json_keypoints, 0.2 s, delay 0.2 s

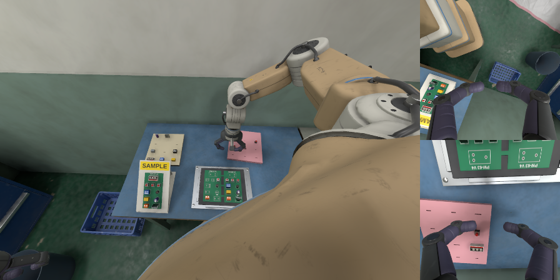R 321 -376 52, -1 0 -100, 72 69 0, 44, tips 0 -30 129, 0 30 130. L 320 288 200, 0 0 -100, 31 95 0, 19, tips 0 18 130, 0 -17 130. Base. Head -40 53. Camera 74 -49 660, 46 -39 -80, -64 -77 0
{"right": {"points": [321.7, -376.1, 172.2, 297.8, -397.7, 52.3, 344.0, -353.6, 52.1], "thumb": [0.0, -30.4, 129.5], "index": [0.0, 30.0, 130.2]}, "left": {"points": [320.0, 287.4, 319.9, 325.8, 306.2, 200.0, 313.8, 269.0, 199.9], "thumb": [0.0, 18.3, 129.6], "index": [0.0, -17.3, 130.3]}, "base": [0.0, 0.0, 0.000], "head": [-0.697, 0.918]}

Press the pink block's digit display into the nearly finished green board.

{"right": {"points": [361.1, -460.5, 169.7, 337.4, -481.7, 49.8, 384.8, -439.3, 49.7], "index": [0.0, 29.8, 130.1]}, "left": {"points": [320.1, 287.0, 320.1, 326.0, 305.9, 200.2, 313.9, 268.6, 200.1], "index": [0.0, -17.0, 130.2]}, "base": [0.0, -0.1, -0.001], "head": [-0.695, 0.918]}
